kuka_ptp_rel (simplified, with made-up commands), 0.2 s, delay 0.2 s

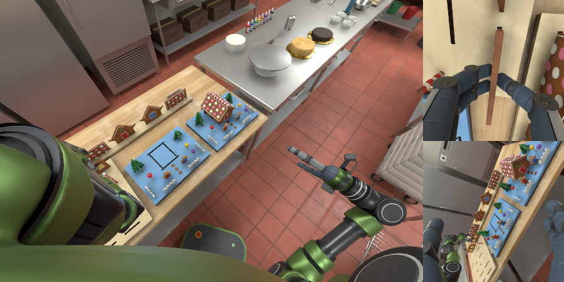R joints 38 -11 128 112 -101 92, 417 -191 1247, 57 74 -36, 22 -56 -80, 126, tips 0 -75 146, 12 74 147, -12 74 147. L joints 68 11 86 7 -62 168, 275 686 935, -5 -7 -100, 53 84 -8, 1, tips 0 10 145, 12 -8 147, -12 -8 146. Torso joints 783. Base. Camera 97 19 1773, 50 13 -86, 26 -97 0

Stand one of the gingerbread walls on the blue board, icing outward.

L: GRIP(0.0)
